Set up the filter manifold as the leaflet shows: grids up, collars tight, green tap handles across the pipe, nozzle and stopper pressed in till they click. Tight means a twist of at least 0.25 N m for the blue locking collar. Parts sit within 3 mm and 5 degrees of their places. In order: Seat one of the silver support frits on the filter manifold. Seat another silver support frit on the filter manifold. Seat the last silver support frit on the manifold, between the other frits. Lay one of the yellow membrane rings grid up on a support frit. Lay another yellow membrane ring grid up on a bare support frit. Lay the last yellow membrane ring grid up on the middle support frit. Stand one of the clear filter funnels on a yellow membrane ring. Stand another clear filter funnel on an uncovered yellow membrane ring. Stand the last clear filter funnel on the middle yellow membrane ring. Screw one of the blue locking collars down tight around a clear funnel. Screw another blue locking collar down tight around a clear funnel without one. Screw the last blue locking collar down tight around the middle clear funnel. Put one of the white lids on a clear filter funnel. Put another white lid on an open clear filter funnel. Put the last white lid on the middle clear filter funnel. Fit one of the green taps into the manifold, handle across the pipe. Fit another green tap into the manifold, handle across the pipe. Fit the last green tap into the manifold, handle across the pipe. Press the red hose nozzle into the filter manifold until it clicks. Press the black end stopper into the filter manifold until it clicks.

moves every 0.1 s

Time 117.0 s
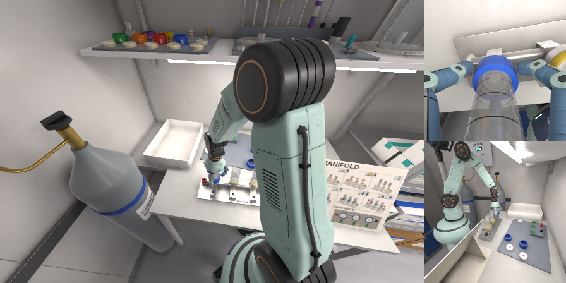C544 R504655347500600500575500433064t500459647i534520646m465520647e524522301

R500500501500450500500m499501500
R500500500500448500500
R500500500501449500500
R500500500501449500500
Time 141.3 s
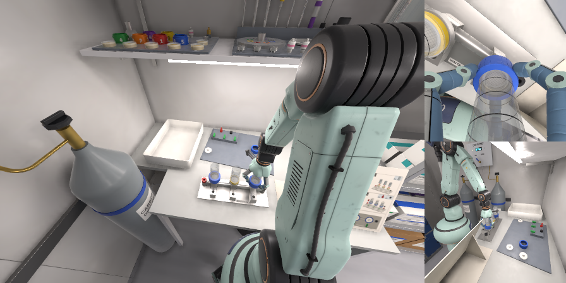C544 R553654340500600500599500489051t500467645i530516646m471517645e544517297

R501501500500553500500i459480474m539479476
R502501500500552500500
R502501500500553500500
R501501500500553500500
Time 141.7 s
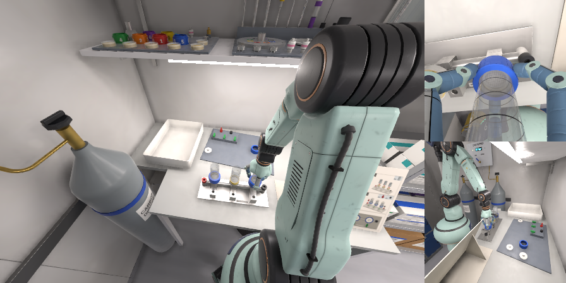C544 R553654340500600500562500422051t500467645i529517645m470517645e545517297

R501501500500552500500
R501501500500549500500
R501501500500530500500
R501501500500511500500
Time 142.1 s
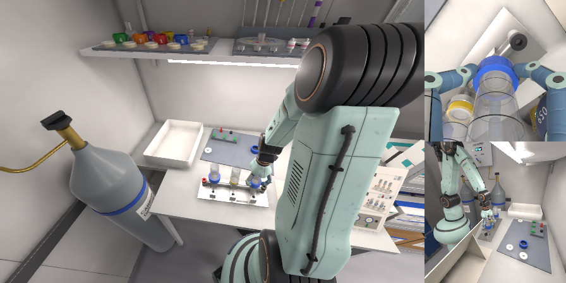C544 R553654340500600500503500400051t500467645i529517645m470517645e544517297

hold
hold
R500500500
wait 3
Rt500527488i464481480m536482481
Rt500512497i484491495m517492495
Rt500499500i500500501m500500501
Rt500497500i502501500m498501500
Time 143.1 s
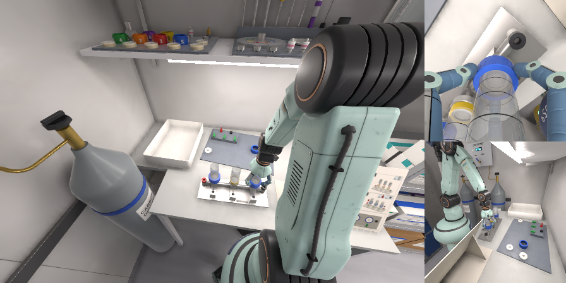C544 R553654340500600500501500400055t500466646i531518646m468518646e544517297

Rt500496500i503502500m497502500
hold
Rt500498500i502501500m498501500
Rt500498500i502501500
R500500500500499500500t500498500m499501500
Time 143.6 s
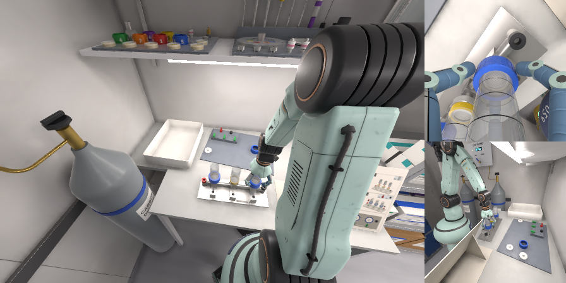C544 R553654340500600500501500400061t500462646i533520646m466519646e544517297

R500500500500483500500t500498500i502501500
R501501500500462500500t500498501m499501501
R501501500500451500500
R500500500500448499500
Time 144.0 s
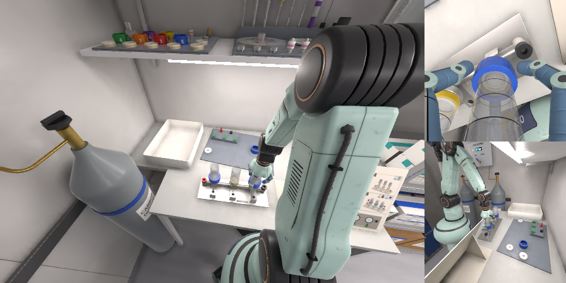C544 R553655340500600500546500411065t500459647i535520646m465520647e544517298

R500500500500449499500
R500500500500449500500
R500500500500449500500
R500500500500449500500
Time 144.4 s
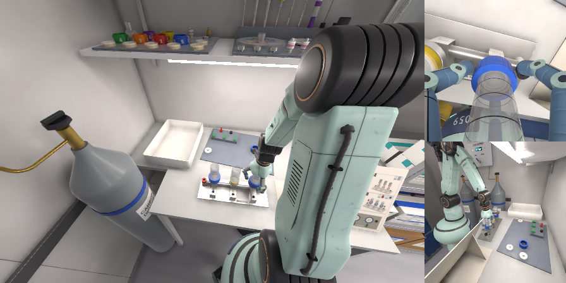C544 R553655340500600500595500470066t500459647i535520646m464520647e544517298

R500500500500449500500
R500500500500449500500
R500500500500449500500
R500500500500449500500
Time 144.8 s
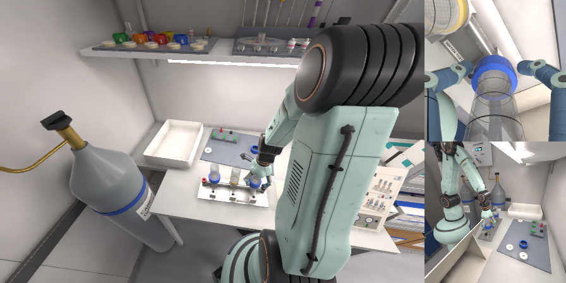C544 R553655340500600500589500545066t500459647i535520646m464520647e544517298

R500500500500449500500
R500500500500448499500
R500500500500449499500
R500500500500449500500
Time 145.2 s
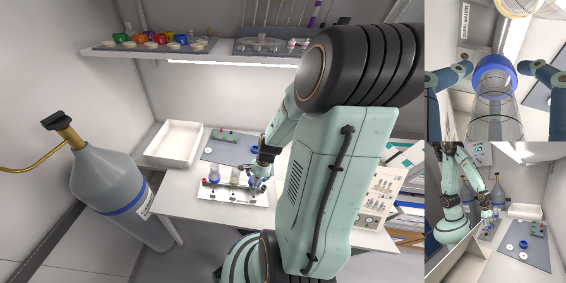C544 R553655340500600500531500595066t500459647i535520646m464520647e544517297

R500500500500449500500
R500500500500449500500
R500500500500448500500
R500500500500450499500
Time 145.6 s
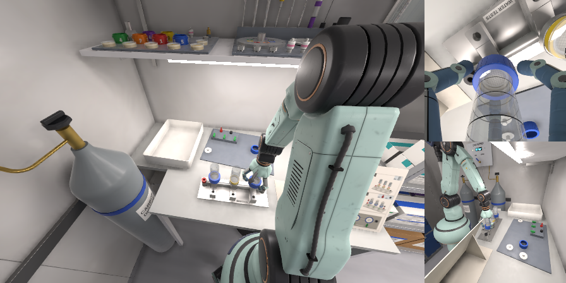C544 R553655340499600500456500590066t500459647i535520646m464520647e544517297

R500500500500449499500
R500500500500448500500
R500500500500448500500
R500500500500449499500
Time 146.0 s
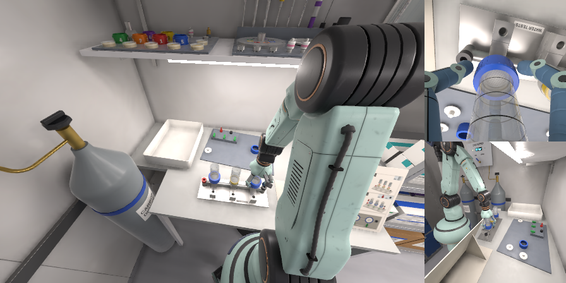C544 R553655340499600500406499534066t500459647i535520646m464520647e544517297

R500500500500448499500
R500500500500449500500
R500500500500448500500
R500500500500449499500
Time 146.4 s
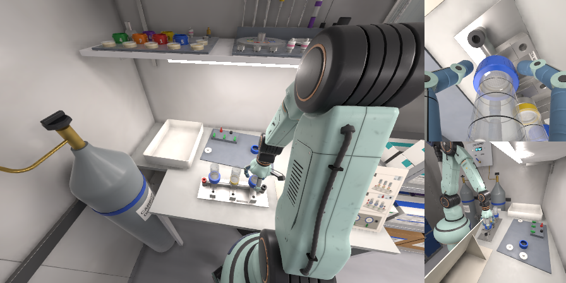C544 R553655340500600500410500457066t500459647i535520646m464520647e544517298

R500500500500449499500
R500500500500450500500
R500500500500466500500
hold
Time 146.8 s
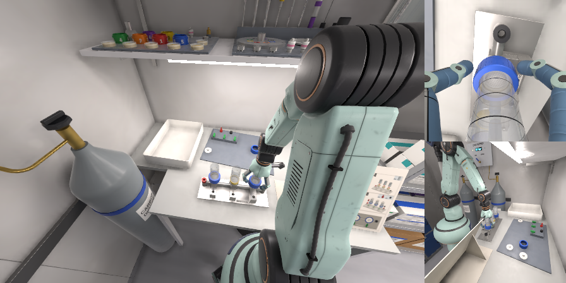C544 R553655340500600500456500410066t500459647i535520646m464520647e544517298

R500500500500498500500
hold
Rt500504500i498498501m503498500
Rt500505500i491495501m509495500
Rt500505500m505498500
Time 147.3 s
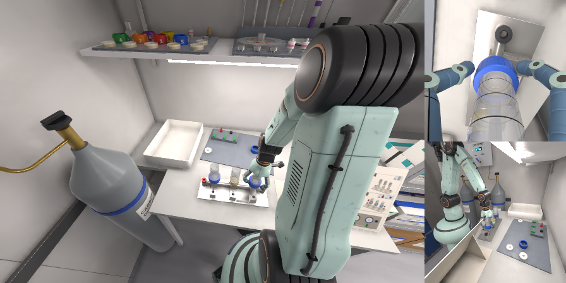C544 R553655340500600500458500409060t500462647i533519647m467519647e544517298

Rt500505500i495497500m505497500
Rt500505500i500500499m500500499
Rt500504499i492496497m507496498
Rt500518494i474486489m525486490
Rt500529486i460477477m539478478
